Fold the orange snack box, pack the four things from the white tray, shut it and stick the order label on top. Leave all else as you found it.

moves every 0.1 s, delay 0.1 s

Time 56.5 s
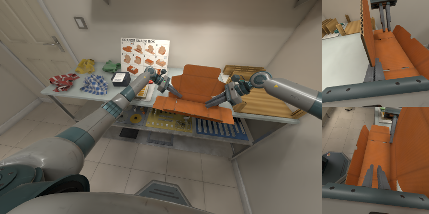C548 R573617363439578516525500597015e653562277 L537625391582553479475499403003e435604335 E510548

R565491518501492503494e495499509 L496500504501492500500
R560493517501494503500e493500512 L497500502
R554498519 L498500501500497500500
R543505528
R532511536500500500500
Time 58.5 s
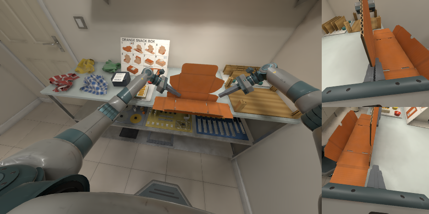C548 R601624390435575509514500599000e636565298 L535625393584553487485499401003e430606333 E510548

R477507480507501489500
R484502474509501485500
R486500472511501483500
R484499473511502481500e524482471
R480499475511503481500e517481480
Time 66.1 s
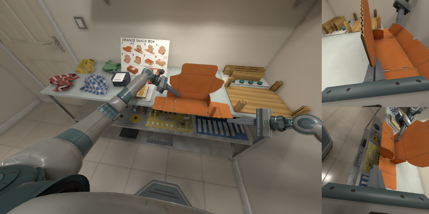C548 R599627340438560550511444582000e668560230 L535625394584553487485499401003e430606334 E510548

R489535519
R475532521
R468529522
R470523522
R479515521
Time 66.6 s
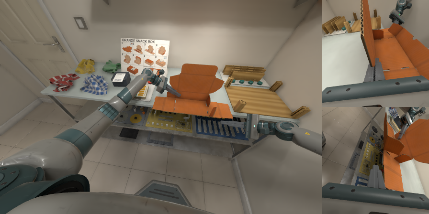C548 R595641347432552552512439578000e665570239 L535625393584553487485499401003e430606333 E510548

R490502518
R499484512
R503469505
R501459501499500500500
R497456500497500499500
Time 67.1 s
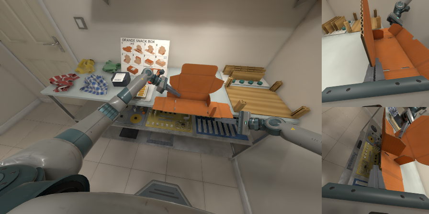C548 R591641354433553552512438578000e664572245 L535625393584553487485499401003e430606333 E510548

R493462500495503498500
R490471499493506495513
R490481496491510493500e502469510
R491488494491512491536e501468512
R491492494490513490500
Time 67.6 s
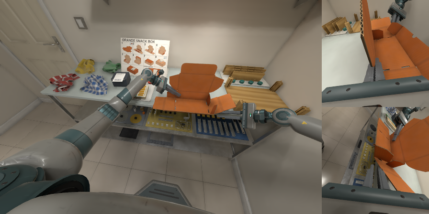C548 R589628353438559551513444582013e666561246 L535625394585551487486499401003e430607333 E510548

R490494495489514490500
R488495496488515489533
R487495499487516489500
R487492502487516488528
R487492504487517488500
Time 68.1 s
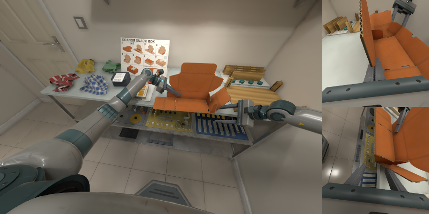C548 R586626351457575551522454586071e665552252 L535625394585552488487499401003e430607333 E510548

R487491506487517488522
R487489509487517487500
R487487511488517487506
R488485513490515486500e468478560
R490483512493513486500
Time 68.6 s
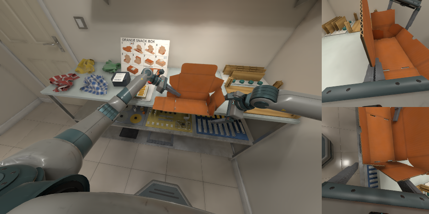C548 R581622354482588544536465586124e658547271 L535625394584552488486499401003e430606333 E510548

R492481512497509485500
R492480512501506484493
R490481513504502482500
R486486511504499484487
R482492509501496487500
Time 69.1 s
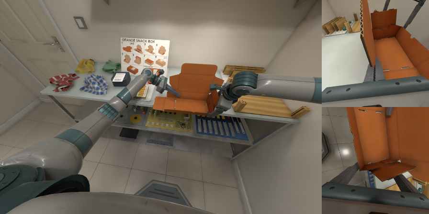C548 R578616359506591541540460582117e646539289 L535625393584552487485500401003e430606333 E510548

R478499507496495493494
R476506505491493498500
R477513504486492502495
R482520502482491505500e486506515
R488520501483492505500e490507511
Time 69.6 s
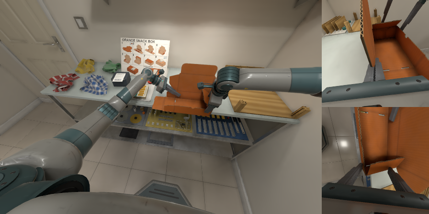C548 R571615363513592537531461587094e637536300 L534625394584553487485500401003e430606333 E510548

R493514500e495505506
R496507499
R497505498497498502494
R498505498
hold
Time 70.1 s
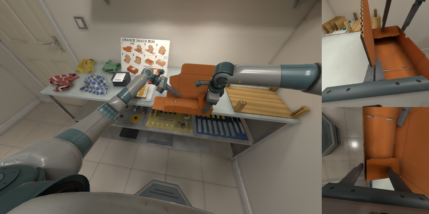C548 R569619363508597525526474593088e634537302 L535625394584553487485500401003e431606333 E510548

hold
hold
R499510498493496502497
R500517498486492504500
R502522498483488504500
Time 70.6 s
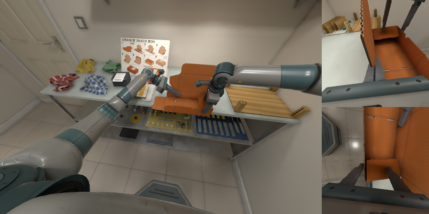C548 R568620363507597523525476594085e634537302 L535625394584553487485500401003e431606333 E510548

R504522497483484504511
R507515494486481502500
R508507492490478501511
R509503491493477500500
R510501492495476500500
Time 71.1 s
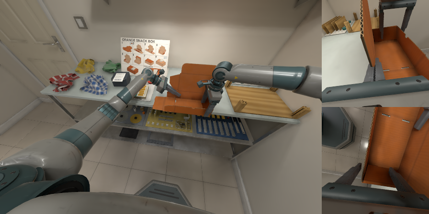C548 R570626362501600504504496600101e632542304 L535625393584553487485500401003e431606333 E510548

R511501494497476500500
R512501496499475500500
R512501498499475500500
R511500500500475500494e503499497
R509500502500476500500
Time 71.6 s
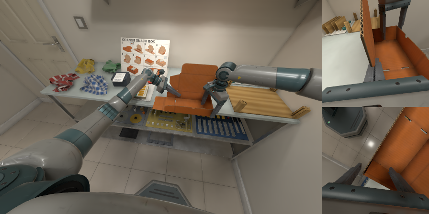C548 R574627360500600500470500595101e635543302 L535625393584553487485500401003e431606333 E510548

R508500504500476500488
R507500505500476499500
R507500506500475499491
R505500507500475499500
R503500507500475500489
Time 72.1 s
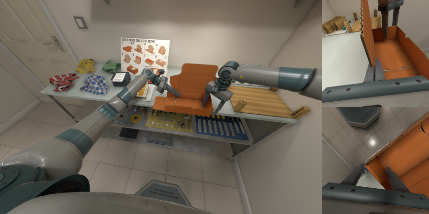C548 R577627362500600500439500579080e635543301 L535625393584553487485500401003e431606333 E510548

R501500508500476500500
R500500508500476500492
R500500508500476499500
R500500507500475499497
R501500506500475499500
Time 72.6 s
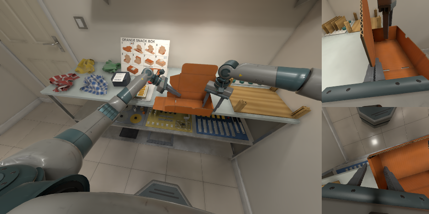C548 R578627365499600500416499554062e634544302 L535625393584553487486499401003e430606333 E510548

R501500505500475500497
R501500504500475500500
R501501503500477500506e497499502
R501506502500483500500
R502511501
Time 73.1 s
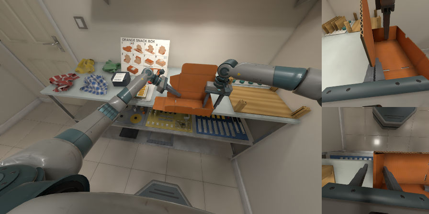C548 R579627367500600500403500522060e633544304 L535625393584553487485499401003e430606333 E510548

R502510499
R503506499501499500485
hold
R502499499500500499481
R502497498
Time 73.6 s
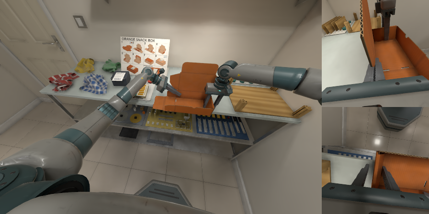C548 R579629368499600500401499514048e633544303 L535623393584553487485499401003e430605333 E510548

R504497498499501499483
hold
R502498498500501499500
R502498499500500499491
R502498499500500499491
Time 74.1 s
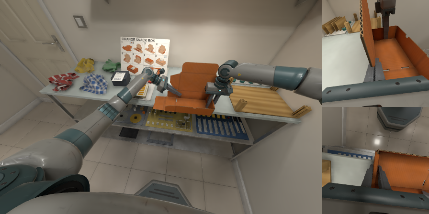C548 R579628368499600500401499514017e633544303 L536623393584552487486499401003e431606333 E510548

R500498500500500500495
R500498499500501500495
hold
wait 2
R499504500500500501504
R498510500
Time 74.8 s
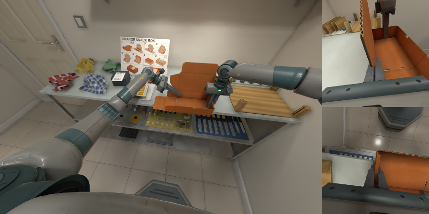C548 R580628368500600500401500514008e633543304 L535623393584552487485499401003e430606333 E510548

R498516500
R498521500500501500500
R498522500
R498520499
R498512499500501500504
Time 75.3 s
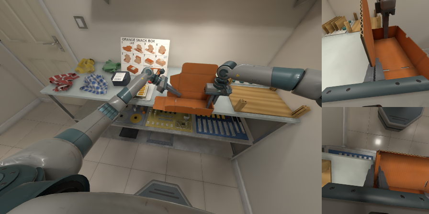C548 R580630369500600500401500513010e633545305 L535624394584553488486500401003e431606334 E510548

R498504499500501501510
R498501498
R499500500500500500500 L500500500500500500500
hold
hold
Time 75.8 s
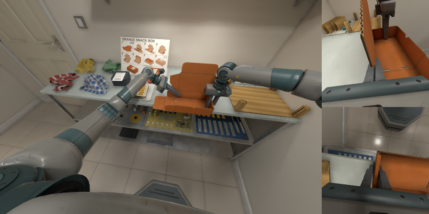C548 R580631369500600500401500514019e633545305 L535623394584553487485500401003e431606334 E510548

R499500500
L499500499
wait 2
R499493500
R499473500
R498451501
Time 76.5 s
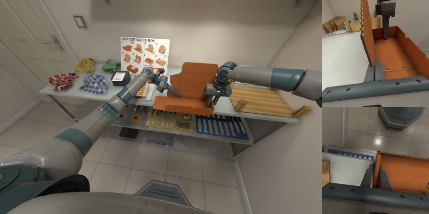C548 R580631368500600500401500513020e633545304 L535623393584553487486499401003e430606333 E510548

R498435501
R497435502500500498500
R495453504499500492500
R492476506498500487480
R493500505e473491521
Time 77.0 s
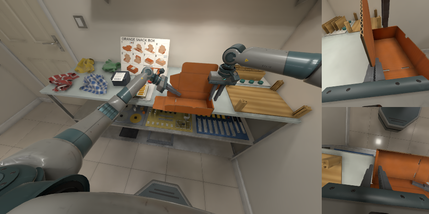C548 R579610369502600501401502514020e632534303 L535623393584553487486499401003e430606333 E510548

R495513503498500493500
R499519500
R500520499500500499500
R500519499
R499516499
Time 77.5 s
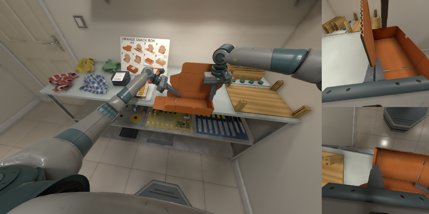C548 R577613370512599498402512514000e625534308 L535623393584553487486499401003e430606333 E510548

R500514499
hold
hold
R499500492498507504500
R498487486496513507510
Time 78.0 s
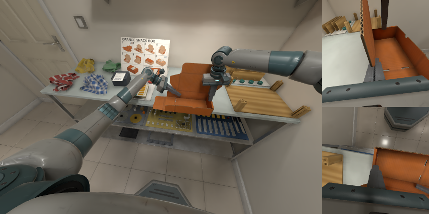C548 R578615371513599499402513513000e625534310 L535624394584553488486500401003e431606334 E510548

R496481481495519510507
R497479481495521511500
R495483481495522511505
R495490481494523511506
R495495482494523511500
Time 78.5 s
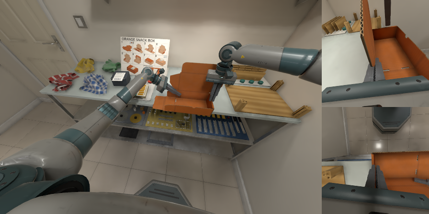C548 R576609365501600492406504535004e630534305 L535623393584552487485499401003e430606333 E510548

R495498484494523511508
R495499487494523511500e514509488
R495500489494523511500e514508487
R496500491494523511500
R496500491494523511505
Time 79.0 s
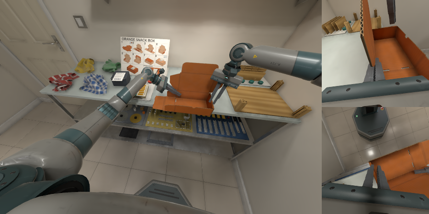C548 R575608359483598487422495563012e636536299 L535623393584552487485499401003e430606333 E510548

R496500492494523511500
R496499492494523511500
R497500493495523512500
R497499493495523511505
R498499494495523511500
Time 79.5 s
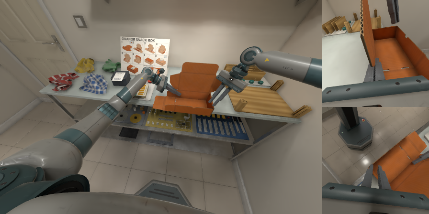C548 R573608356464592487447491584017e643540293 L535623393584552487485499401003e430606333 E510548

R497499494494522511500
R497500494494522511500
R497500495494523511505e515510479
R496501496494523511500e514509479
R495502497495523511500e514509478
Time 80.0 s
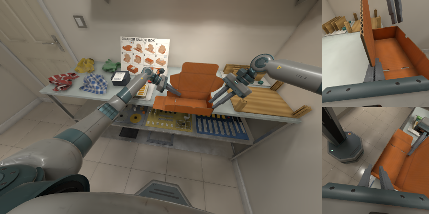C548 R573609354448585494477492597027e650545284 L535623393584552487485499401003e430606333 E510548

R495503499495523511500e512510480
R494503500495522511500
R494505500496517509500
R492507500497512506503
R488513501
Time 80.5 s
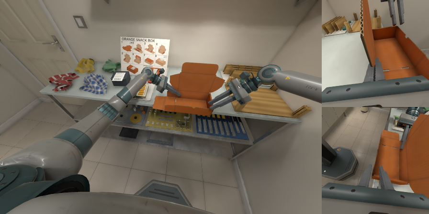C548 R571610354436576506508499600027e655548276 L535623393584552487485499401003e430606333 E510548

R484519501
R481524501
R481525502
R486518501
R492510500
